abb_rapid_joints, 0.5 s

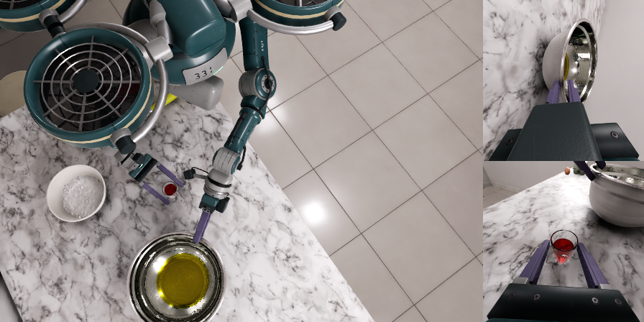R joints -40 2 28 125 -110 48 -63, 276 -238 785, 83 30 -47, 34 -94 0, 56. L joints 60 -18 -66 48 45 -38 92, 444 -237 880, 44 -69 -58, 31 -49 82, 16. Torso joints 499. Camera 591 -203 1902, -24 17 -96, 55 84 1
T_ROB_R: MoveAbsJ [-39.7,2.1,27.7,124.8,-109.7,47.9,-62.8], vmax, fine, tool0;
T_ROB_R: g_MoveTo 56.0;
T_ROB_L: MoveAbsJ [59.8,-18.4,-66.1,48.4,44.6,-38.3,92.4], vmax, fine, tool0;
T_ROB_L: g_MoveTo 15.6;
Set_torso [499.2];

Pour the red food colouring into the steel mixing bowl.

T_ROB_R: g_MoveTo 42.6;
T_ROB_L: MoveAbsJ [59.7,-18.3,-66.1,48.5,44.6,-38.4,92.4], vmax, fine, tool0;
T_ROB_L: g_MoveTo 5.3;
